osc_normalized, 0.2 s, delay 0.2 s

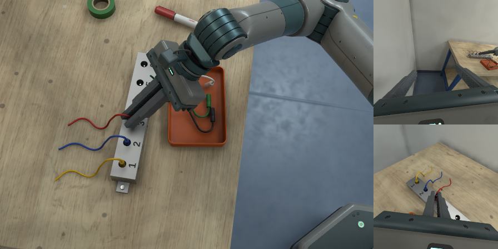R 419 -669 52, 69 -12 -71, -18 -98 0, 9. L 540 3 233, 50 -71 -50, -69 -67 27, 128. Camera 574 -310 947, -25 -29 -92, -81 59 3

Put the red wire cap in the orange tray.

[-0.127, 0.045, 0.124, 0.005, 0.016, 0.001, 1.00, -0.004, 0.004, 0.002, 0.000, 0.000, 0.000, -1.00]
